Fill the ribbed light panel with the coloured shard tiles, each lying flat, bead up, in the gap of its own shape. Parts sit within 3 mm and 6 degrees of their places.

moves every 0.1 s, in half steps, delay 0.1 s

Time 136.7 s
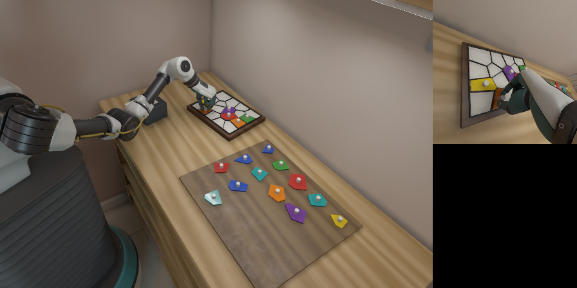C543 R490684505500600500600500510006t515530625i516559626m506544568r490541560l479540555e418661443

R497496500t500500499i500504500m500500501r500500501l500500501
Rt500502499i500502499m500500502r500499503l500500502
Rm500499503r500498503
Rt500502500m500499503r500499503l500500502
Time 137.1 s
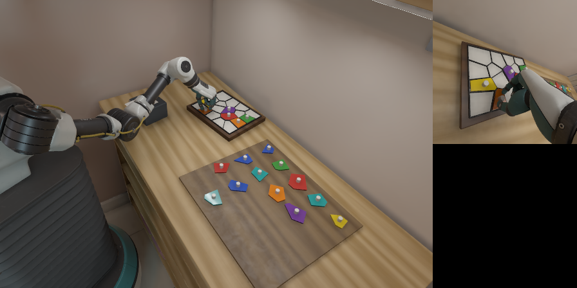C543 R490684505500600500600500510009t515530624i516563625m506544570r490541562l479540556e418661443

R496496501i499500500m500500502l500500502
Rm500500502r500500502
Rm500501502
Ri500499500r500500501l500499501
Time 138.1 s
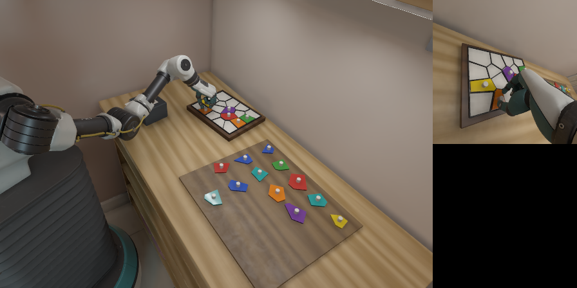C543 R490681505500600500599500511010t515529625i515564625m506544574r490540566l478539559e418660443

R563476473500446500500
R570486466500434500500
R561494455502428499500
R552494446502428499500
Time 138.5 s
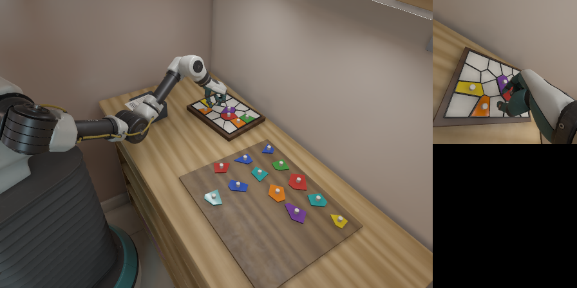C543 R502677500500600499588501547012t515528625i515565625m506544574r490540566l478539559e431661435

R541494435502428499500
R532494427500428500500
R519496414500426500500
R510496403501426502500
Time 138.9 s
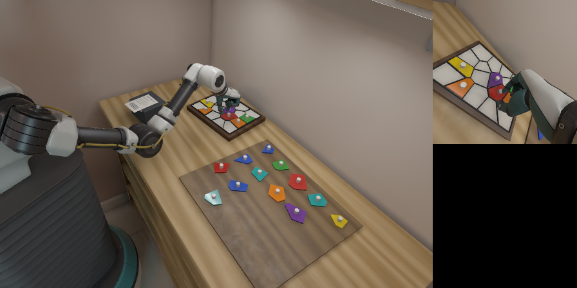C543 R510677489501600500562500579012t515528625i515565625m506544574r490540566l478539559e441663423

R503498394501428502500
R497496386501430502500
R489496376498430501500
R483496368498432501500
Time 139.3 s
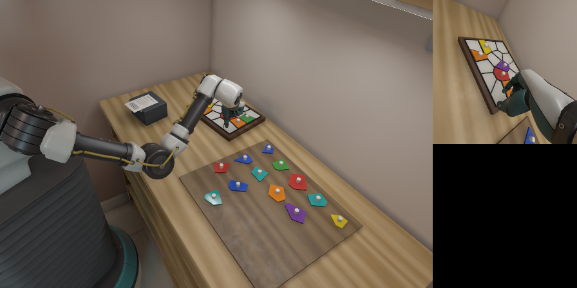C543 R511677470501600500517500598012t515528625i515565625m506544574r490540566l478539559e453663400

R480496365500434503500
R478498362500438503500
R479504369500444503500
R478514382500450503500
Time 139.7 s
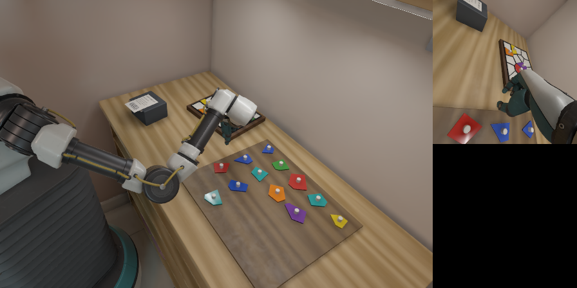C543 R508677444501600500473500596012t515528625i515565625m506544574r490540566l478539559e461655373

R483526414500464503500
R488532446500478503500
R493528475
R497514490
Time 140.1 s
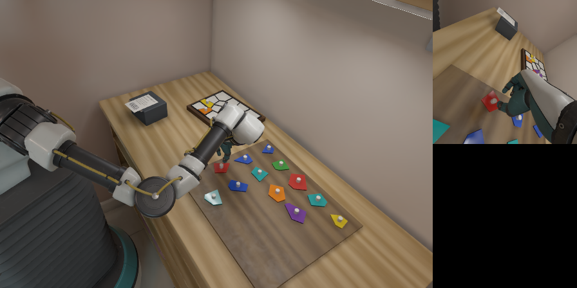C543 R505682426500600500448500586012t515528625i515565625m506544574r490540566l478539559e461646355

hold
R496498498499500498500
hold
hold
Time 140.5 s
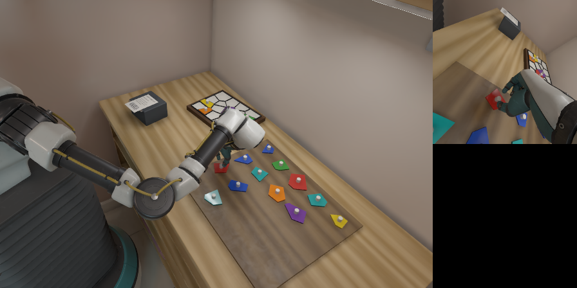C543 R505684426500600500448500585012t515528625i515565625m506544574r490540566l478539559e461646355

hold
R499508498
R498520497t500506500i500496500
R498524497
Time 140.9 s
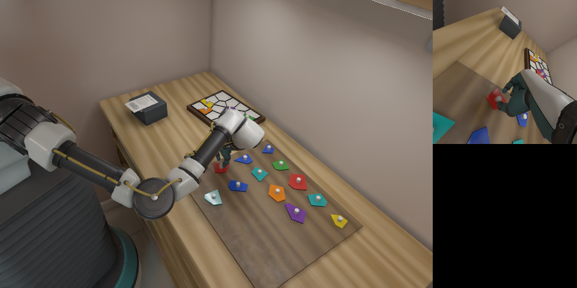C543 R505685426500600500448500585011t515528625i515565625m506544574r490540566l478539559e461646355

R496514498t500506500i500495500
R497506500t500505500i501495500
Rt500505500i501495500
Rt500502499i500498499
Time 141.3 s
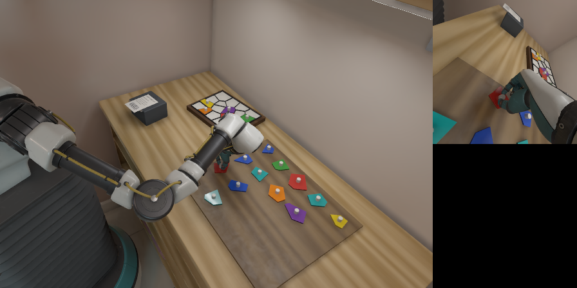C543 R505688425500600500448500585002t515535625i516560626m506544574r490540566l478539559e461648355

Rt500505498i500496498m500500498r500501498l501500499
Rm500500497r500500497l501500497
Rt500507499i501494499m500500497
Rm500500497r500500497
R496490498m500500497l500501498
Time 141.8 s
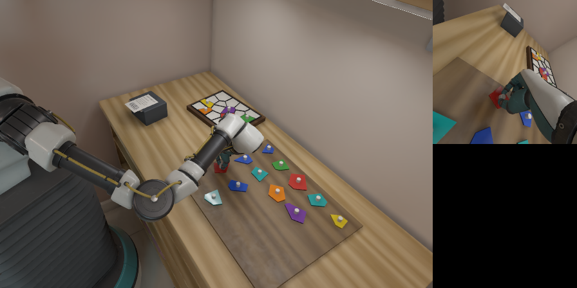C543 R506688425500600500448500585002t515535625i516560625m506544571r490540563l479539557e461648355

R497480500
R495460507500502500500
R492438522500506500500
R483432549500514500500
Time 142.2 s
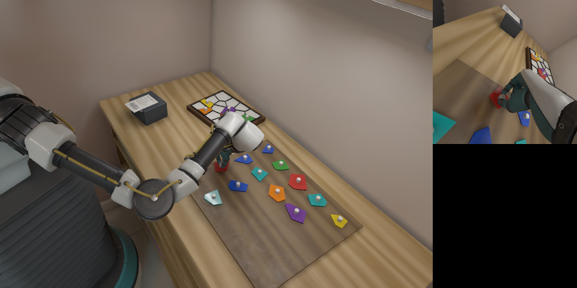C543 R505685426500600500448500586002t515535625i516560626m507544569r490540561l479540555e461646355

R473444582500526500500
R466464608500534500500
R464482620500536500500
R464492622500536500500
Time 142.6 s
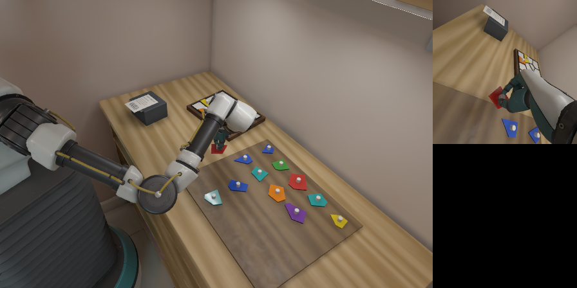C543 R501675443500600499465500593002t515535625i516560626m507544569r490540561l479540555e460655370

R464496622502538499500
R465496617502538499500
R465496614500536497500t502506498r499501499
R466496616499536498500
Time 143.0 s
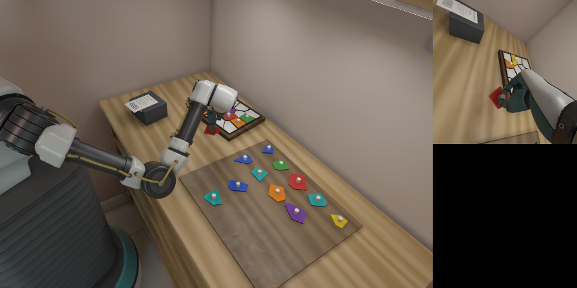C543 R494674466499600500489500599002t515535625i516560626m507544569r490540561l479540555e452667395

R465498617499536498500
R464498620499536498500
R464498622500538497500
R466498618500536497500
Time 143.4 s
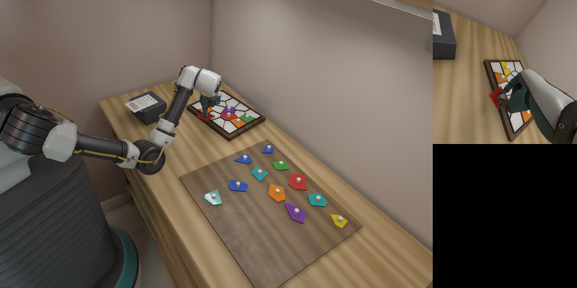C543 R489674486499600500510500599002t516535625i516560626m507544569r490541560l479540555e441668416

R467502610500534497500
R473508592500530497500
R480514569500522497500
R488516540500514497500
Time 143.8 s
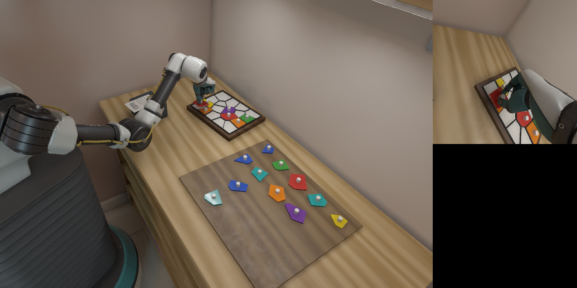C543 R482675510499600500535500594002t516535625i516560626m507544569r490541560l479540555e426663437

R494512515
R497506502
hold
Rt500505498
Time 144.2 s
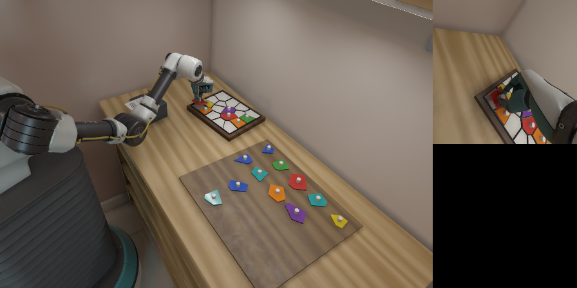C543 R481678513500600500538500592002t516535625i516560626m507544569r490541560l479540555e424663438

hold
hold
R498508501500496500500
R498518501500492500500
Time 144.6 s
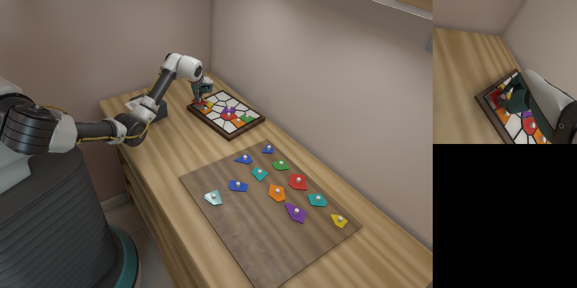C543 R481678513500600500538500592002t516535624i516559626m507544569r490541560l479540555e424663438

R498522501
R497516500
R497512500
R496508498t500504499i501496499
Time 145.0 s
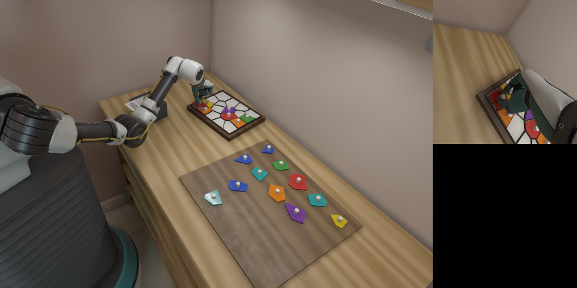C543 R481682514500600500535500594002t516535624i516559626m507544569r490541560l479540555e424664437

R497504500t500501500i500499500
R497500500t500499500i500501500
Rt500497500i499503500
Rt500497500i499503500
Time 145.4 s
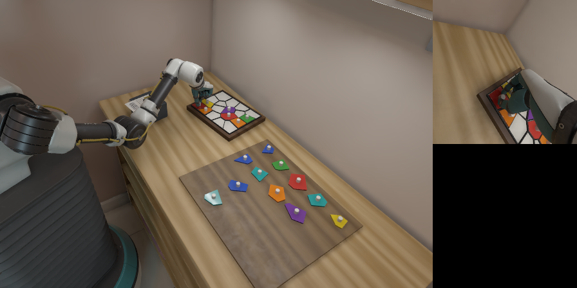C543 R481684514500600500535500594003t516534625i516560626m507544569r490541560l479540555e424664437

hold
Rm500500502r500500502l500500502
hold
R497488500t500497499i500503499m500500502r500500503
R497474500m500500502l500500502
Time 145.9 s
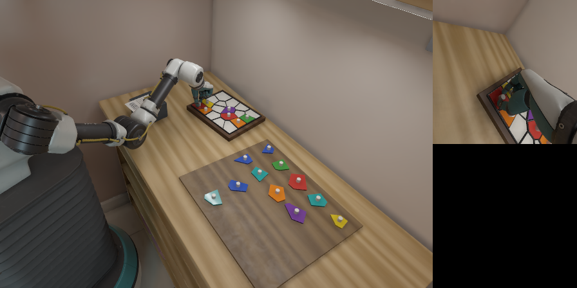C543 R481684514500600500535500594008t516531625i515563626m507544570r490541562l478540557e424664437

R510462490500510500500t500498500m500500502r500500502
R532460470500526500500m500500502r500500502
R558470447500546500500
R574482429500562500500m500500501l501499501
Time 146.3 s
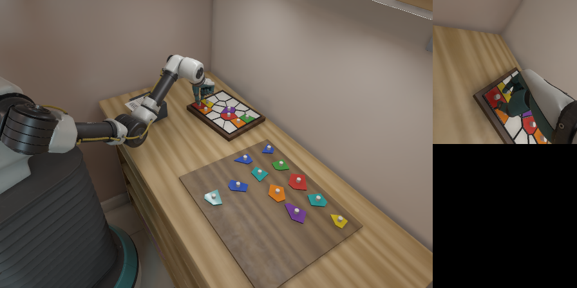C543 R484679512500600500542500591011t515529624i515565625m507544573r490541564l478540558e426663437

R583492417500570500500m500499501r500499501
R583494412500572500500
R581494406499572498500
R579496403499574498500
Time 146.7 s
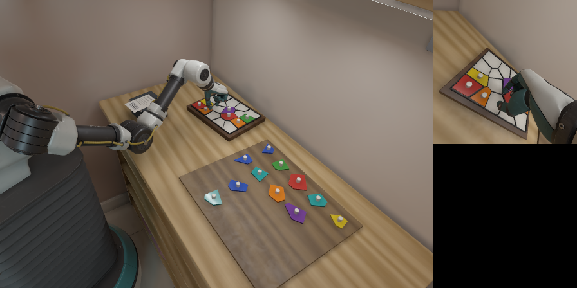C543 R499677497500600501576500565011t515529625i515566625m507543574r490540566l479539559e431665431

R573498402499572498500
R569496400500572500500
R564496397500572500500
R561496393497572500500
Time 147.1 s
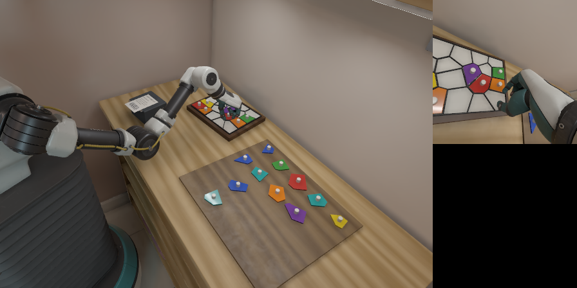C543 R516677476500600501599500515011t515529625i515565625m507543574r490540566l479539559e439665423

R556496393497572500500
R551494394499572498500
R547494392500572500500
R543496393500572500500
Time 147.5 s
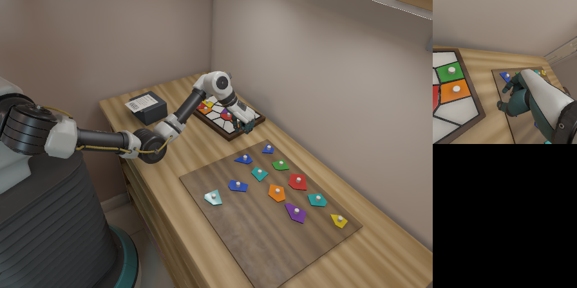C543 R526677457500600500596500473011t515529625i515565625m507543574r490540566l479539559e445662419

R540496392500572500500
R534496394499572498500
R529500398497570500500
R524508405497566500500
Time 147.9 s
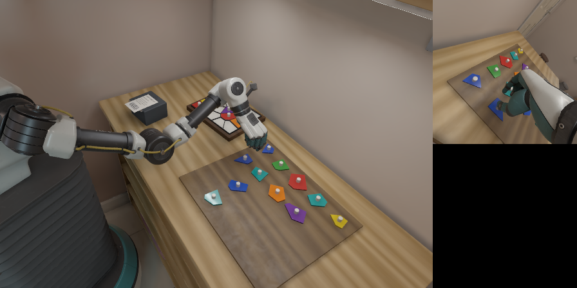C543 R535677434500600500568500427011t515529625i515565625m507543574r490540566l479539559e453655413

R518518422500554500500
R510528444500540500500
R502528470500524500500
R499516488
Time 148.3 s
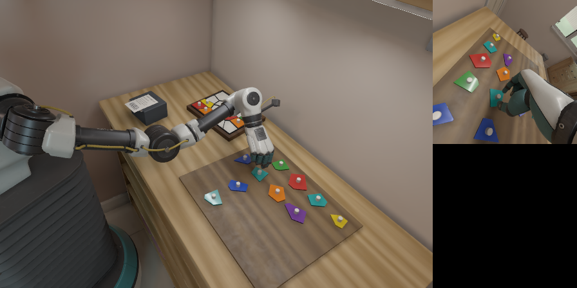C543 R539681421500600500542501409011t515529625i515565625m507543574r490540566l479539559e457651411

R498504497
hold
hold
hold
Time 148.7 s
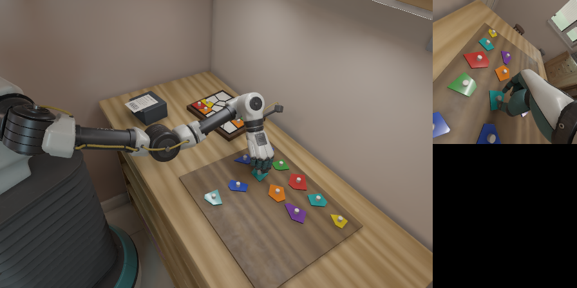C543 R539683420500600500538500407011t515529625i515565625m507543574r490540566l479539559e457651411

R496510498
R496520498t500505500i500496500
R496522498
R496512498t499505500i500496500
R494506499t500505500i501496500
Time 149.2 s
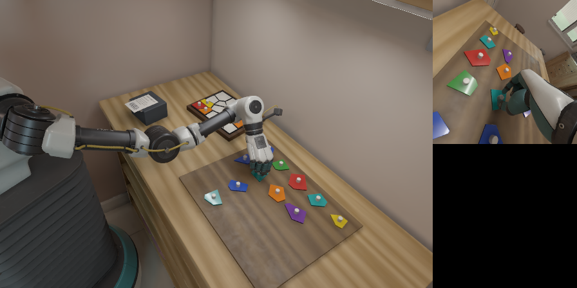C543 R539687419499600500538500408006t515532625i515563625m507543574r490540566l479539559e456652411

Rt500505500i501496500
Rt500503500i500499500
Rt500504499i500496499m500500499r500500499
Rm500500497r500500497l500500498
Rt500505498i501494498
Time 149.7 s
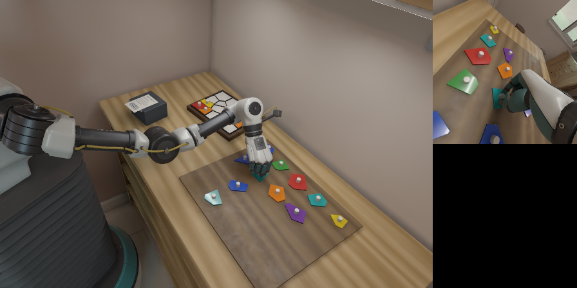C543 R539688420500600500538500408001t515536625i515561626m507543573r490540565l479539559e456652410

Rm500500497r500500497l501500497
R496490498m500500497r500501498l501501498
R497476500
R499452498
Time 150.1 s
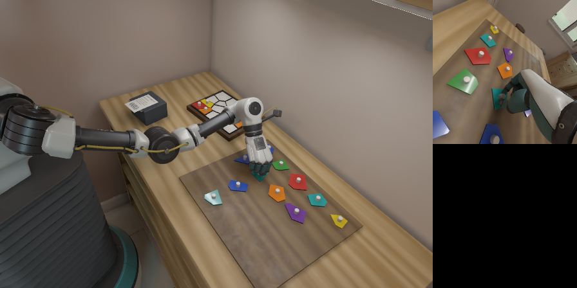C543 R539688420499600500538500408001t515535624i516560625m507543569r490540562l479540556e456652410

R496430498
R496422498
R496430498
R497450500
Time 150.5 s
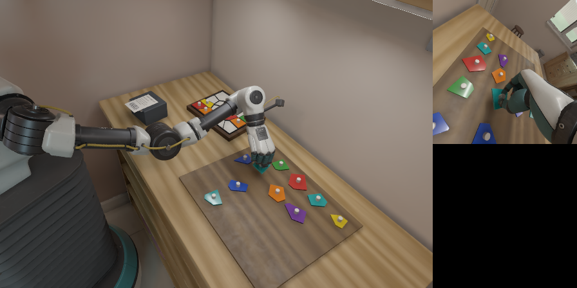C543 R539674419500600500538500408001t515535624i516560625m507543569r490541562l479540556e458648411

R497474500
hold
hold
hold
hold
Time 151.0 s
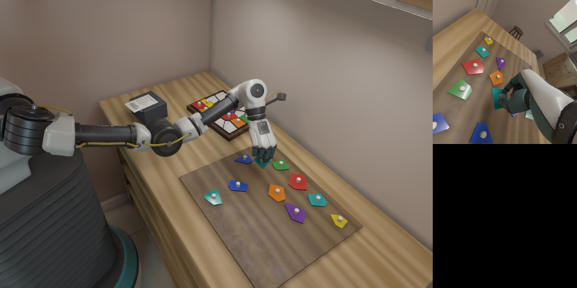C543 R539671420500600500538500408001t515535624i516560625m507543569r490541562l479540556e458646412

B503500500
B511499500
B522498500
B530497500
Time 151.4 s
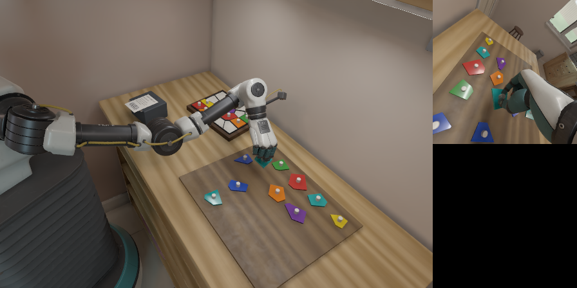C543 R540671421500600500538500408001t515535624i516560625m507543569r490541562l479540556e459646413

B530497500
B524498500
B513499500
hold
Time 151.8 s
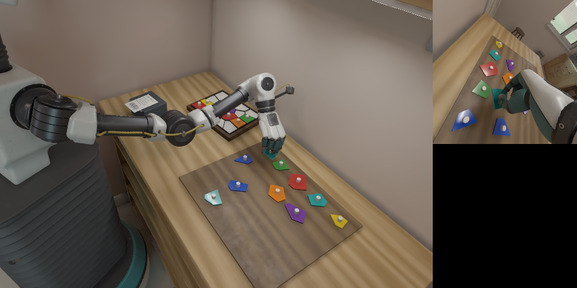C543 R549672432499600500538500408001t515535624i516560625m507543569r490541562l479540556e467646423

hold
R493494495t501506499i500495499r500501499l500500499
hold
hold
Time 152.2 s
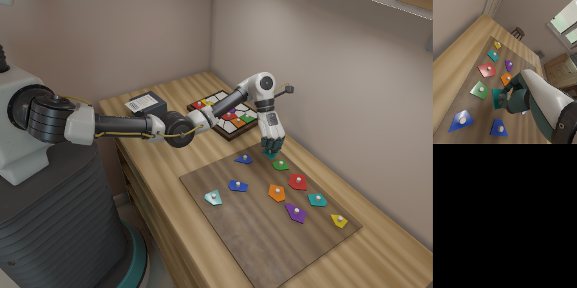C543 R548671430500600500538500407001t515536625i515560626m507543569r490541561l479540555e467646423

hold
hold
hold
hold
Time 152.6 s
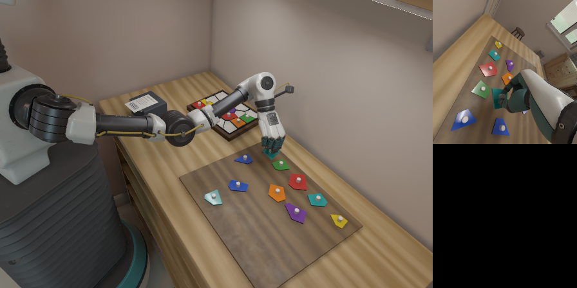C543 R548671431500600500538500408001t515536625i515560626m507543569r490542561l479540555e467646423

hold
R489496511500488500500
R483496526500476500500
R472496542502462499500
